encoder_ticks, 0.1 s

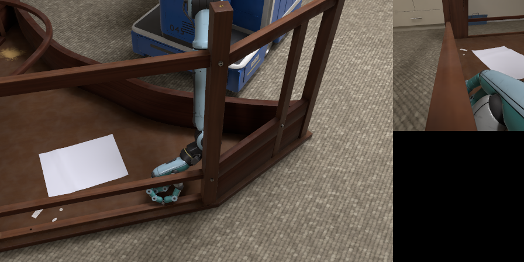R joints -34 112 12 27 90 -43 12, 971 312 43, 55 23 -81, 39 -92 0, 0, tips 21 44 128, 26 65 130, 8 54 75, -12 52 66, -26 50 60. Camera 1666 823 1287, -60 -34 -72, -51 86 2
1657,3323,2183,2361,3076,1558,2186,0,21,44,128,26,65,130,8,54,75,-12,52,66,-26,50,60

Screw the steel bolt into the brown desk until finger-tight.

1658,3327,2179,2358,3079,1558,2182,0,21,43,129,23,65,130,8,53,75,-12,52,66,-25,49,61
